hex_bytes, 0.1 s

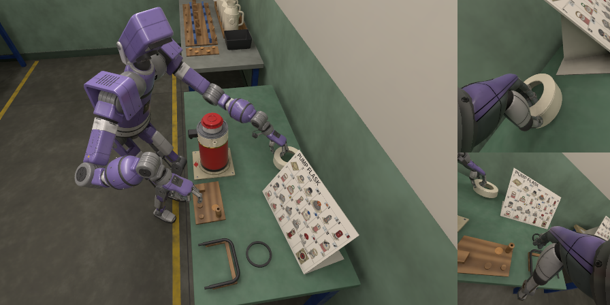R -169 891 562, 0 100 1, 98 0 -19, 96, tips 15 -9 124, 24 103 125, 6 103 126, -10 40 66. L 267 1054 940, 11 99 -4, -92 12 38, 26, tips 15 -24 124, 23 -65 125, 6 -65 126, -10 -42 57. Base. Camera 1122, 0 75 67, 100 0 0

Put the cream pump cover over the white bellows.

8008008008008008000008008008008008008008008008008008008008158586E7804809861E22800800800800800800800800800800800800800800800
